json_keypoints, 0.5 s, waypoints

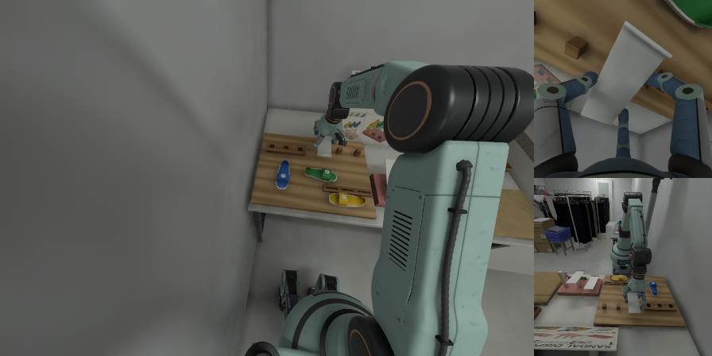R 604 53 896, 21 0 -98, 0 100 0, 74, tips 0 -47 146, 38 23 146, -37 22 147. Base. Camera 42 219 1465, 52 7 -85, 13 -99 0
{"arm": {"points": [578.8, 52.4, 1013.0, 603.4, 5.8, 895.4, 603.7, 99.7, 895.8], "thumb": [0.0, -47.4, 146.4], "index": [37.8, 23.2, 146.4], "middle": [-37.0, 22.3, 146.5]}, "base": [0.0, 0.0, 0.000]}

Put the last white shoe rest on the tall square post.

{"arm": {"points": [547.6, -5.7, 1051.4, 584.5, -45.2, 937.3, 584.8, 33.5, 937.3], "thumb": [0.0, -40.8, 145.6], "index": [36.8, 19.2, 145.5], "middle": [-34.0, 16.3, 145.6]}, "base": [-0.3, -0.1, 0.000]}
